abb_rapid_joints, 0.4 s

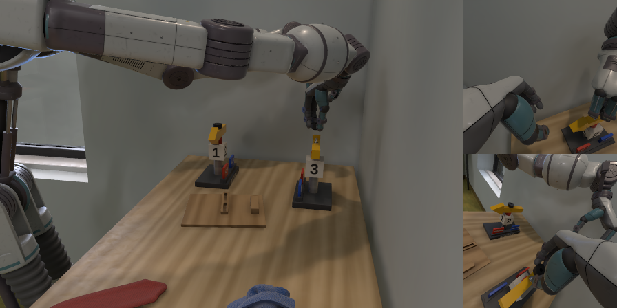R joints 90 9 -82 42 115 -73 -71, 834 80 251, -1 1 -100, -14 99 1, 22, tips 22 37 153, 34 79 154, 9 80 154. L joints 72 25 -26 53 66 -77 -9, 916 255 309, -14 -34 -93, -92 38 0, 41, tips 21 -28 153, 30 -88 154, 6 -89 154. Torso joints 558. Base. Camera 337 -1180 549, 17 94 -29, 98 -18 0
T_ROB_R: MoveAbsJ [90.0,8.6,-82.3,42.4,114.6,-73.1,-70.5], vmax, fine, tool0;
T_ROB_R: g_MoveTo 21.9;
T_ROB_R: Set_thumb [21.8,36.8,153.0];
T_ROB_R: Set_index [34.2,78.7,154.1];
T_ROB_R: Set_middle [9.1,79.7,154.2];
T_ROB_L: MoveAbsJ [71.7,25.2,-26.4,53.3,65.8,-77.1,-9.5], vmax, fine, tool0;
T_ROB_L: g_MoveTo 40.6;
T_ROB_L: Set_thumb [21.5,-27.7,153.0];
T_ROB_L: Set_index [29.6,-88.5,154.5];
T_ROB_L: Set_middle [6.0,-88.9,154.5];
Set_torso [558.2];
Set_base [0.0,0.0,0.0];

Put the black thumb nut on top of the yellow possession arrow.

T_ROB_R: MoveAbsJ [89.4,7.6,-82.6,40.5,114.1,-72.6,-72.1], vmax, fine, tool0;
T_ROB_R: g_MoveTo 7.2;
T_ROB_R: Set_thumb [22.6,53.7,148.0];
T_ROB_R: Set_index [32.6,70.8,152.0];
T_ROB_R: Set_middle [8.7,71.5,151.2];
T_ROB_L: MoveAbsJ [71.7,25.2,-26.4,53.2,65.9,-77.1,-9.6], vmax, fine, tool0;
T_ROB_L: g_MoveTo 40.7;
T_ROB_L: Set_thumb [21.6,-27.8,153.2];
Set_base [0.1,0.0,0.0];
